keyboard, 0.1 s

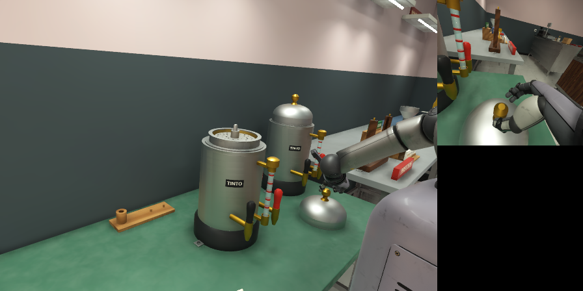R 423 403 900, -14 81 57, 97 0 25, 44, tips 13 11 105, 20 67 105, 5 68 105, -8 34 56. Base. Camera 525, 2 29 96, 100 -7 0

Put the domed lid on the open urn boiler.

> f4
